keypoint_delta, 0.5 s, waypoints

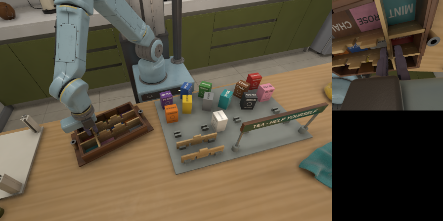R -297 493 384, -1 100 0, -86 -1 -52, 13. Base. Camera 555, -4 72 69, 100 6 0

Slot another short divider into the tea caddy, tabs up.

R555455494499500505504501498
